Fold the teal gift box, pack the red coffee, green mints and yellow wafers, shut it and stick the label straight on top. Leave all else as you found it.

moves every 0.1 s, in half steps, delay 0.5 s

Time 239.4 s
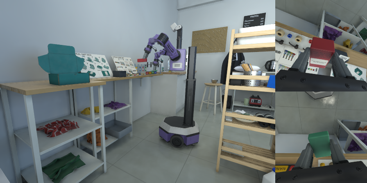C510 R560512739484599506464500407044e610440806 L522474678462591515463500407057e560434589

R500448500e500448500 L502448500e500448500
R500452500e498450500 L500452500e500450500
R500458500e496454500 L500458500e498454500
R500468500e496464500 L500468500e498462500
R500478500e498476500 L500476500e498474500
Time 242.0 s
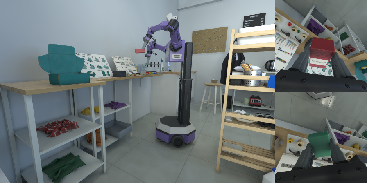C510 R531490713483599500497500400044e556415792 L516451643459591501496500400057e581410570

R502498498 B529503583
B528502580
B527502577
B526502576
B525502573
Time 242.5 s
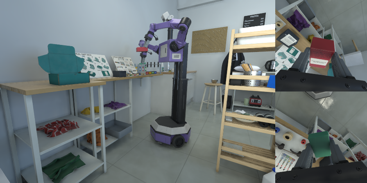C510 R513490678484599495530500404044e506415758 L521451607461591488529500404057e610410560

B523502568
B522502563
B520502557
B518502550
R500500504 B515501544
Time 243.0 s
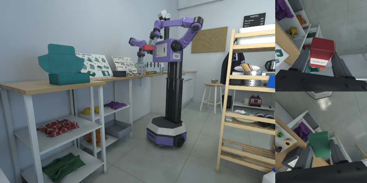C510 R507489647486599491554500416044e482415726 L534451581466591478554500416057e629410559

B513501537
L500498504 B510501530
B507501523
L498498502 B504501515
R498498504 B503501508
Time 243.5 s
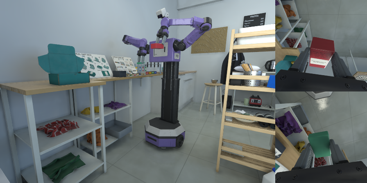C510 R510489618489599487573500432044e464415687 L552451560472591470573500432057e651410563

B505501504
L498498502 B512501506
B522501510
B532501513
B541501514
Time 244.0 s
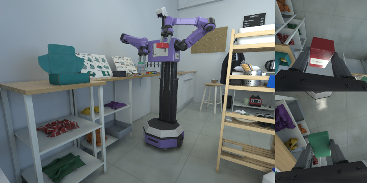C510 R512490608490599487579500438044e461415675 L559451555475591468579500438057e656410565

B549501517
B555501521
R500500498 B560501524
L502500498 B565501527
B568502529
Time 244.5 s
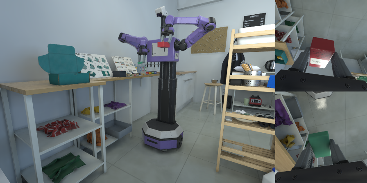C510 R509489597490598486582500443044e453415657 L558451545476591466582500442057e654410558

B569502531
B568502530
B566501529
B563501528
B558501527
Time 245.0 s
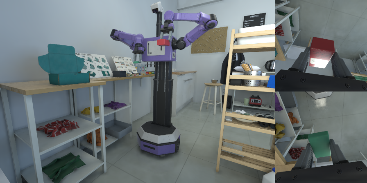C510 R499489567492598485587500450044e440415626 L553451520479591464586500449057e648410543

B553501525
B546501521
B538500517
L501496506 B528500512
B519500509
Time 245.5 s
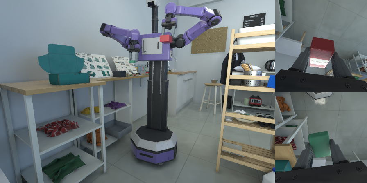C510 R492490527494599484592500461044e426415579 L551451487484591463592500460057e642410522

B509500506
B504500503
B507500502
B514500502
B522500500
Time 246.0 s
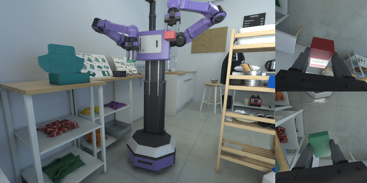C510 R490490501495599484595500468044e420415548 L552451465487591462594500467057e640410508

B529500499
B536500498
B542500498
B548499498
B553499498
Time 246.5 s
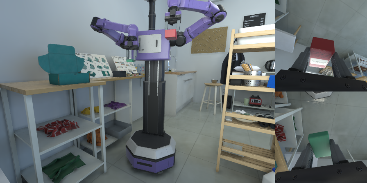C510 R489489496495598483595500469044e418415539 L551450461487591461595500468057e638410501

B558500500
B562500501
B565500500
B568500499
B570500500
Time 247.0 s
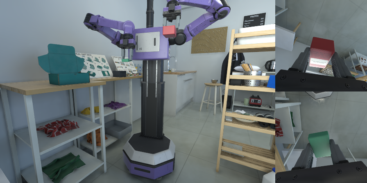C510 R482489477495598484595500468044e412415523 L544451442487591461595500468057e632410484

B572500499
B573500499
B573500499
B571500499
B570500499
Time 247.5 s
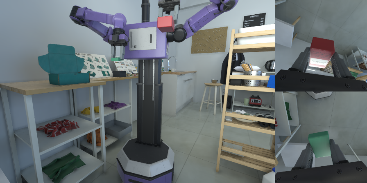C510 R470489441495599484595500468044e399415484 L532451406487591461595500468057e619410444

R500498504 B568500499
B565500500
B561500500
B557500500
B553500499
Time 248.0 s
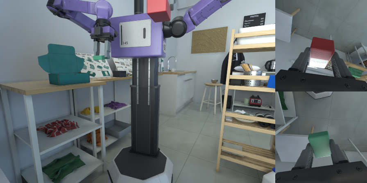C510 R458490408495599484595500468044e389415454 L520451372487591461595500467057e609410414

B548500499
B541500499
B535500500
B529500500
B522500500
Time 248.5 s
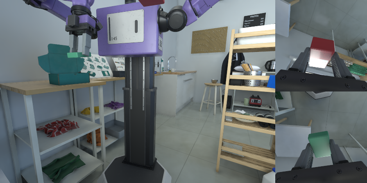C510 R447490375495599484595500468044e378415422 L509451340487591462594500467057e597410382

B514500500
B507500500
B502500499
B500500495
B500500489
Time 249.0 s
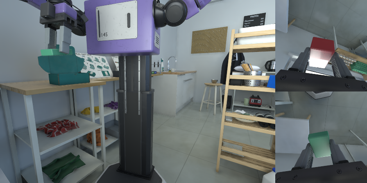C510 R440490355495599484595500468044e370415402 L501451319487591462594500467057e590410361

B500500482
B500500475
L496500500 B500500469
R498500502 B500500464
L498498502 B500500458
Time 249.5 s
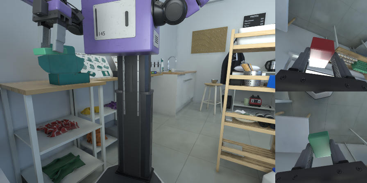C510 R438489352495599484594500467044e369415399 L499451316486591461594500466057e588410357

B500500453
B500500447
B500500443
R498498502 B500500438
L498498502 B500500434
